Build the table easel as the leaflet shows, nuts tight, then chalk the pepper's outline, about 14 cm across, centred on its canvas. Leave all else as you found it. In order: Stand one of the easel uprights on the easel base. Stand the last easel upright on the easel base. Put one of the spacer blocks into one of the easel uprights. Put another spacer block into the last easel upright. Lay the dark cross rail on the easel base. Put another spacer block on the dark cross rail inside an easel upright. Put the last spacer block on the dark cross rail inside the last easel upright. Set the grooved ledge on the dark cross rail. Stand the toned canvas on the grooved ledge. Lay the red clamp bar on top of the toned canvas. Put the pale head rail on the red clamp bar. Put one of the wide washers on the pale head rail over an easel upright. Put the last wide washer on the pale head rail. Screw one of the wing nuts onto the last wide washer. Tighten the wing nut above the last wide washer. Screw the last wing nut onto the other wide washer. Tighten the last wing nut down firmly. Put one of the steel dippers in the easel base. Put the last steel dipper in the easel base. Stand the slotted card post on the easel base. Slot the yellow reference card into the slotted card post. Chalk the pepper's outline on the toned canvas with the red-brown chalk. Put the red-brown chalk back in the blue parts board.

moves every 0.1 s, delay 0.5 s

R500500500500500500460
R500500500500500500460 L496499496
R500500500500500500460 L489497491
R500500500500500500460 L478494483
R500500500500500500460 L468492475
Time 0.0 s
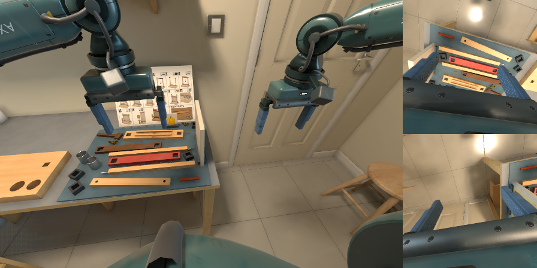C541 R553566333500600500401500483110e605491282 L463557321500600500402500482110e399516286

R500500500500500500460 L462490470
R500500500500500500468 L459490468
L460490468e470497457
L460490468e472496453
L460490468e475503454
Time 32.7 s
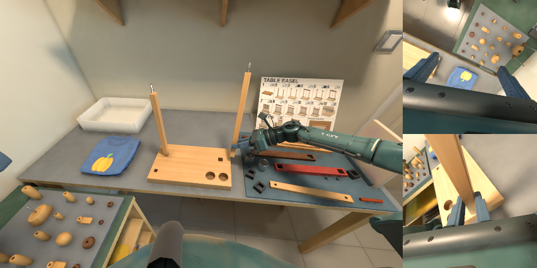C541 R531614364416551518533524591019e614559294 L415545282500600499402500482110e368523235

R489513500502498500500
R496513500
R500508500
hold
hold
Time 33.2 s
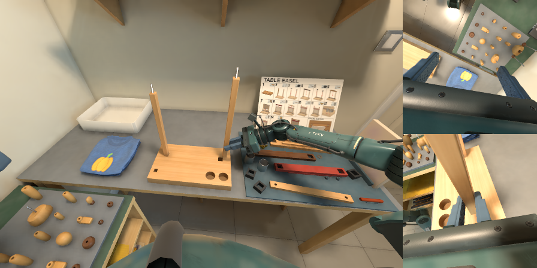C541 R521616363414550509511501599019e608563299 L415544282500600499402500482110e368523235

R500501500
R501504500500499500500
R500506499
R500506500
R500507500
R500506500
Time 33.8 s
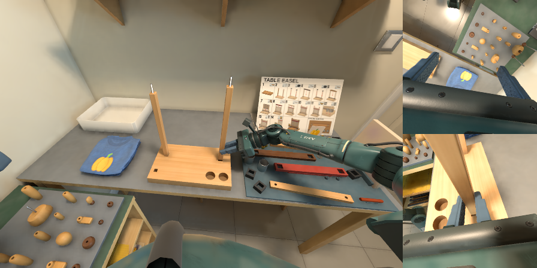C541 R519620363414550509510500599019e607565299 L415544282500600499402500482110e368523235

R500506500
hold
hold
R500508500
R500512500
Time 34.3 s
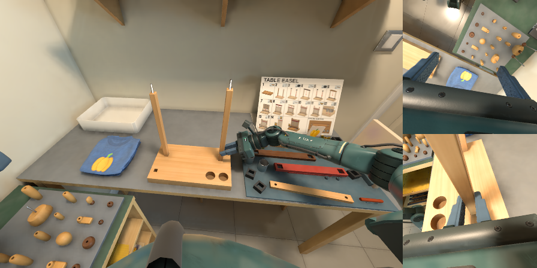C541 R520622363414550508509500600019e606567300 L415544282500600499402500482110e368523236

R500514500
R500517500
R500519500
R500519500
R500518500
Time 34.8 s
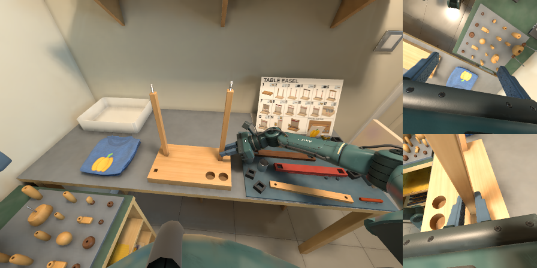C541 R519623363413549508509500600019e605567300 L415545282500600499402500482110e368523236

R500517500
hold
hold
hold
R500508500
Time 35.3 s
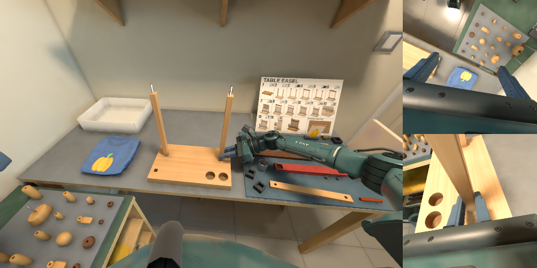C541 R519628363413549508509500600019e604570300 L415545282500600500402500482110e368523236

R500505500
R500502500
R500499500
R500498500
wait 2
R500499500
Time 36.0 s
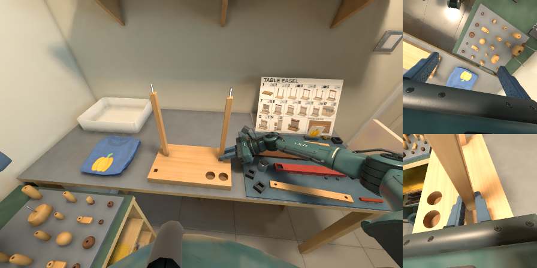C541 R519629363413549508509500600019e603570300 L415544282500600499402500482110e368523236

hold
hold
R500499500500500501515
hold
hold
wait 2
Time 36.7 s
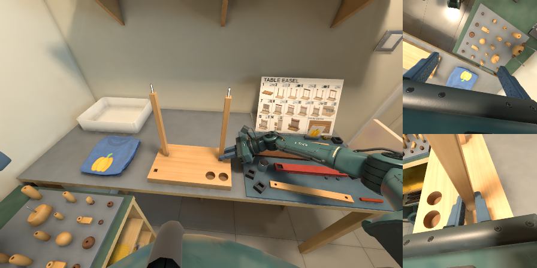C541 R519629362414550508509500600019e603570300 L415544282500600499402500482110e368523235

hold
R501501500
R504499500
R509495499
R516490498
R520488498
R518489498
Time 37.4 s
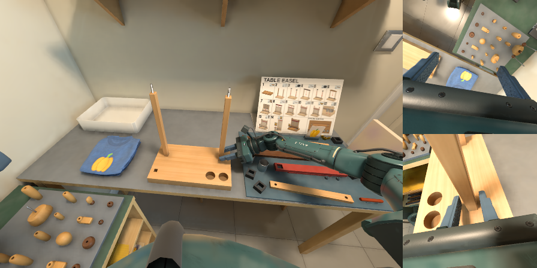C541 R519628363413549508509500600034e603570300 L415544282500600499402500482110e368523236

R513492499
R507496499
hold
hold
hold
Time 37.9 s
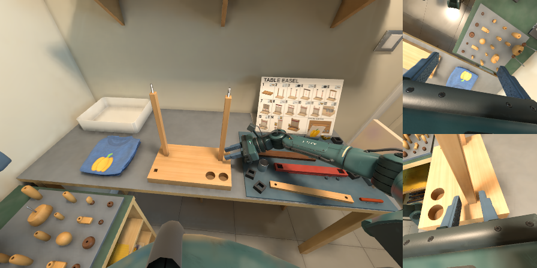C541 R526625362414550508509500600034e607568297 L415544282500600499402500482110e368523236

R503493497501499499516e505491499
R507487492501499497500
R509489489503497491500
R507496486505495486500
R506501486505494484500
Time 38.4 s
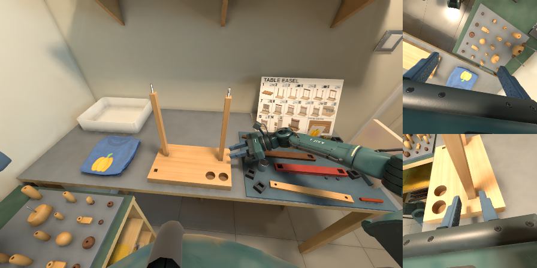C541 R529623362413550508509500600034e610566296 L415544282500600499402500482110e368523235

R507503488505494483500
R507503489505494482500
R507502488505494482500
R507502488506494482500
R507502489506494483500
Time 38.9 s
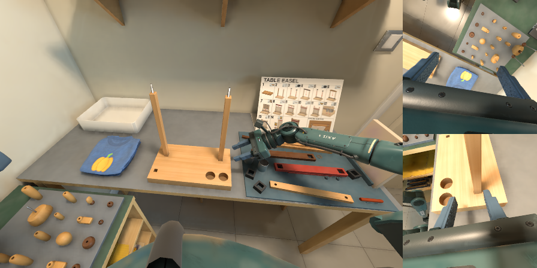C541 R533619356421561507503494600050e614559294 L415544282500600499402500482110e368523235

R507502489505493483500
R507502489505493483500
R507502489505494482500
R507502489505494482500
R507501490506494483500
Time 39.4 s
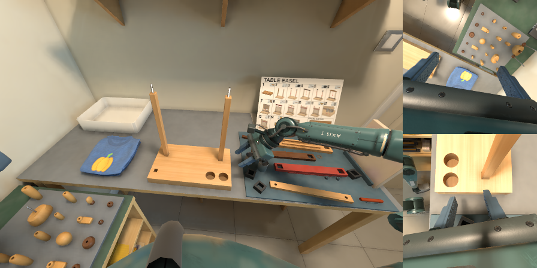C541 R537620349447584507487483598050e616550294 L415544282500600499402500482110e368523236

R508501489506494483500e493494508
R508500489505493482500e493494509
R507500490505494482500e492496510
R507500490505494483500e490496511
R507499490505494483500
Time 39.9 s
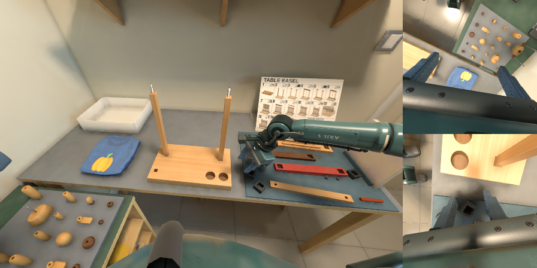C541 R540621344472595511471480594050e615547296 L415544282500600499402500482110e368523236

R507499489505494483500
R507499489506494482500
R508499490506494482500
R507499490505494483500
R507499490505494483500
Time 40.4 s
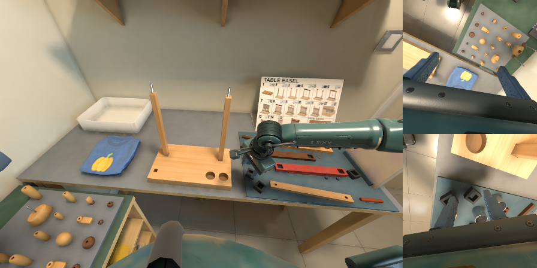C541 R545621339501598520454482587050e611544301 L415544282500600499402500482110e368523235

R508500489505494483500
R509502487505494484500
R509506486504495486500
R508511491502497491500
R506514498
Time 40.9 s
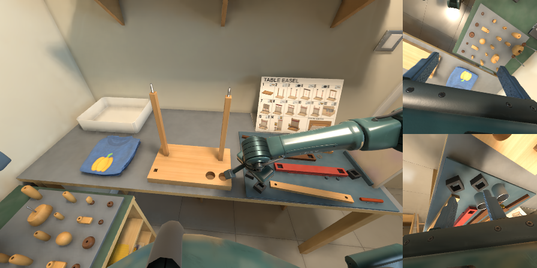C541 R549620333529590533440490580050e604544307 L415544282500600499402500482110e368523236

R503510501
hold
R500500500
hold
R500501500
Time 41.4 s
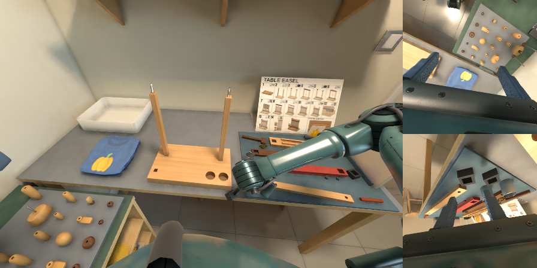C541 R553623328545579542432499574050e596548312 L415544282500600499402500482110e368523236

R502506501
R504513503
R506520505500501500500
R506524506
R506521505
R504516503
R503512502
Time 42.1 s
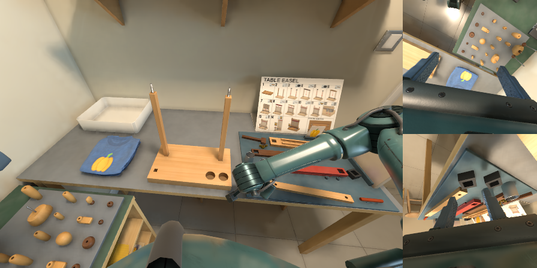C541 R554627328545579542433499574050e596550312 L415544282500600499402500482110e368523236

R502509502
R501505501
R500502500
hold
R500500500500500501460
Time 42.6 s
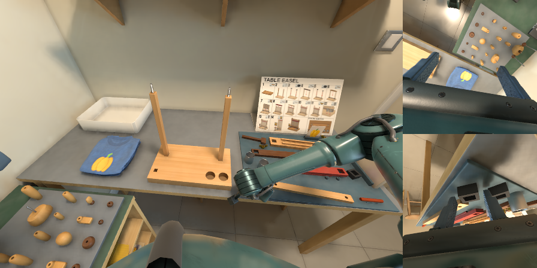C541 R557637330546579541433499574050e596554312 L415544282500600499402500482110e368523236

R500500500500500501460
R500500500500500500460
hold
hold
R500500500500500500460
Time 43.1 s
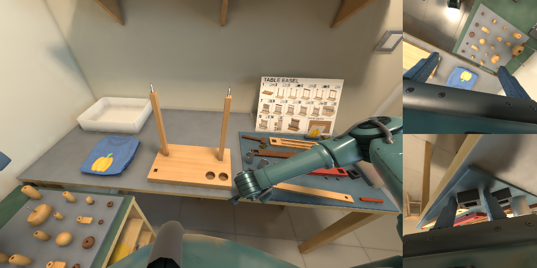C541 R557639331545579541433499574050e596555311 L415544282500600499402500482110e368523236

R500500500500500500462
hold
hold
hold
R500492500
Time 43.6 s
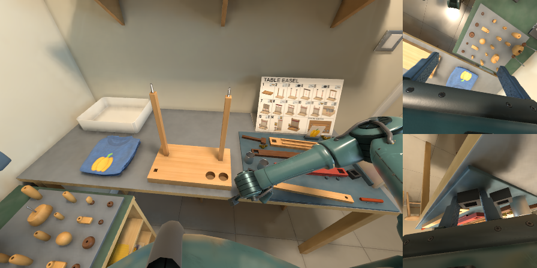C541 R557639331545579541433499574036e596555311 L415544282500600499402500482110e368523236

R498484501
R491474504500499500500
R482467507500498500500
R472464511500496500500
R466464514499494500500e480479514
R463465515499492501500e477480513
R462465515499491501500
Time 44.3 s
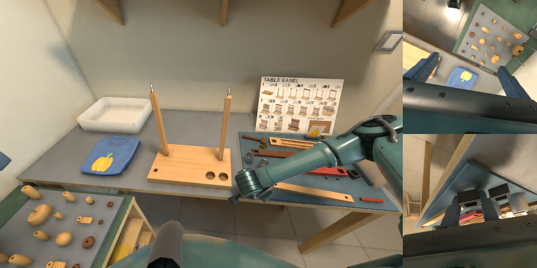C541 R556635331545579542433499574035e596552312 L415544282500600499402500482110e368523236

R463465515499491501500
R462465516499490500500
R462465515500490500500
R462465515500491501500
R462464515500491501500
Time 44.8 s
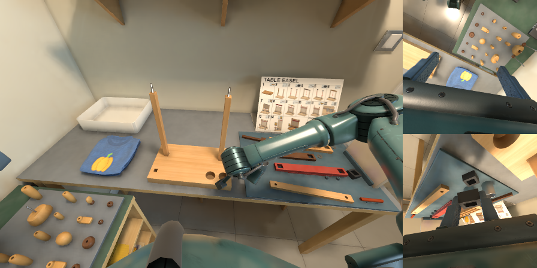C541 R540616338540580545426499567035e587542318 L415544282500600499402500482110e368523235

R462464515500490500500
R463465515500490500500
R463466515500491500500
R463466515500491500500
R462464515501490500500
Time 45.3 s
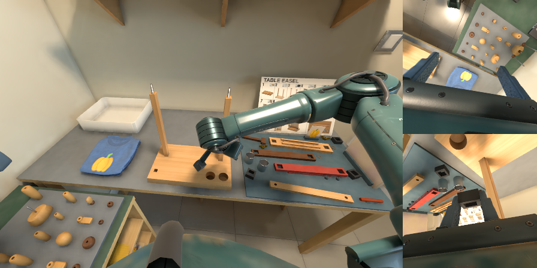C541 R521599345532580550416499554035e577534321 L415545282500600499402500482110e368523235

R462464515501490501500
R462465515501491501500
R462465515501491500500
R462465515502490500500
R462464515502490500500
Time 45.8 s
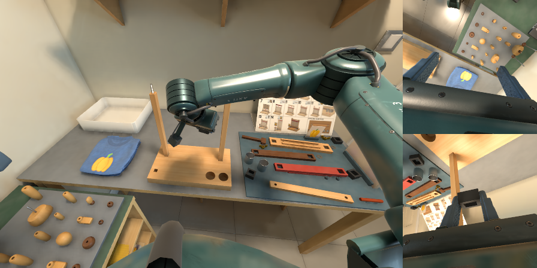C541 R501580353523580555408500539035e563525322 L415545282500600499402500482110e368523235

R463464515502491500500
R463465514502492500500
R465469513501494500500
R472480511
R480492509501499500500
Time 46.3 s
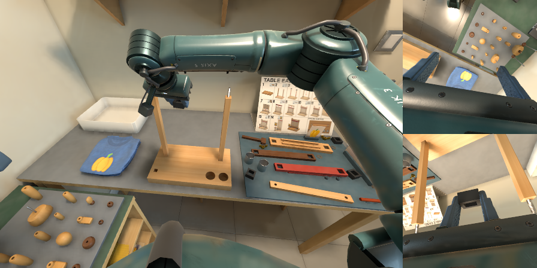C541 R480560361513579560402500522035e548516320 L415545282500600499402500482110e368523235

R489503505
R497509502
R500508500
hold
hold
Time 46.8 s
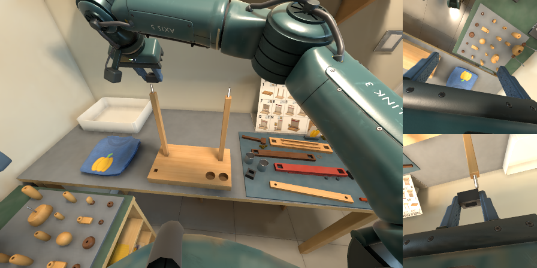C541 R462544368507578562401500510035e530511314 L415545282500600499402500482110e368523236

R500500500
R500501500
R500505500
R500510500
R501514501
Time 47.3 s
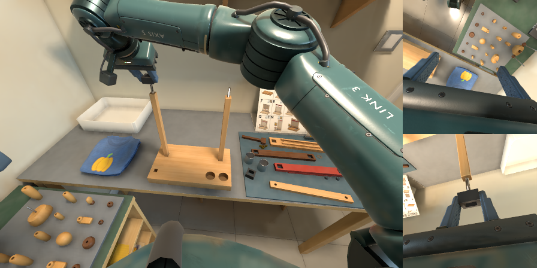C541 R459546370506577563400500510035e527513313 L415545282500600499402500482110e368523235

R501516501
R500513500
R500510500
R500506501
R500503501
R500503500
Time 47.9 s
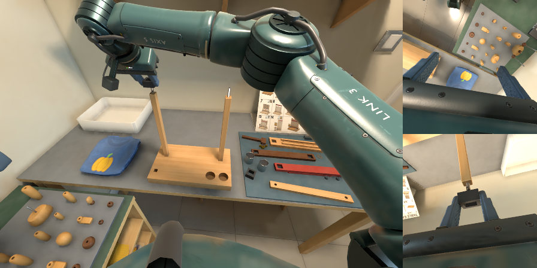C541 R459550370506578563400500510035e527515314 L415545282500600499402500482110e368523235

R500504499
R500504500
R500504500
hold
hold
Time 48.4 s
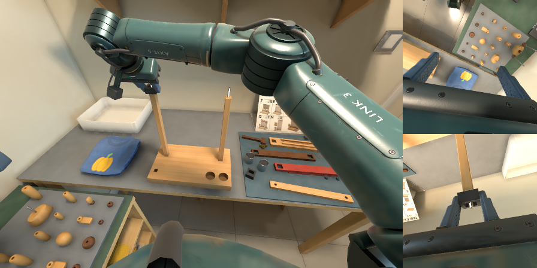C541 R459554370506578563400500510035e528517315 L415545282500600499402500482110e368523235

hold
R500509500
R500519499
R500529499
R500533498
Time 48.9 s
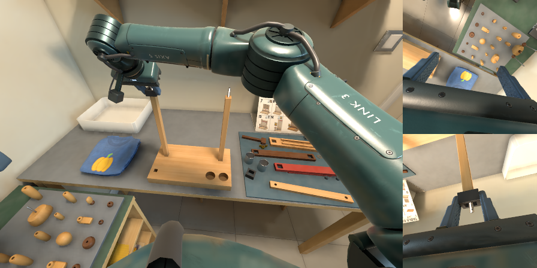C541 R459556370506578563400500510035e528518316 L415545282500600499402500482110e368523235

R500536498
R499537499
R500537500
R500537501
R500537501
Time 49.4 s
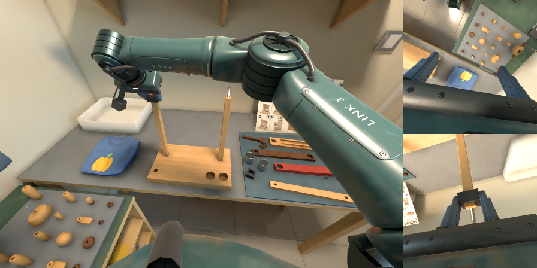C541 R459564370506578563400500510035e529521317 L415545282500600499402500482110e368523235

R499536500
R500536500
R500536500
R500537500
R500536500
